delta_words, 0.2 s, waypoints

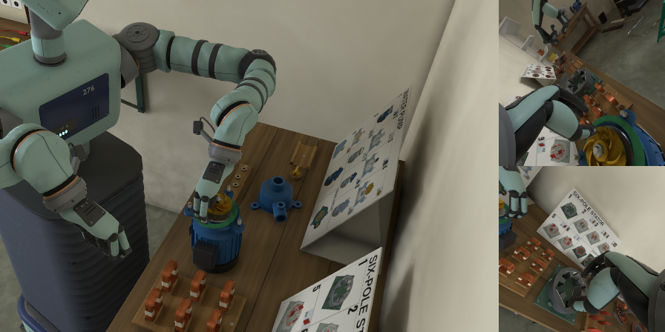R -183 672 517, -1 100 0, 88 0 -48, 11, tips 14 23 91, 14 56 91, 6 36 62. L -29 746 689, 1 100 1, 35 -1 94, 24, tips 13 -19 104, 18 -56 106, 4 -56 105. Base. Camera 938, 5 67 74, 100 -8 0

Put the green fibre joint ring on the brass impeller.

R right 0 open 1t499500500i500501500m500500500 L right 3 up 3 away 2 tipaway 0 close 4t500497500i500502500m500501500 B500500500
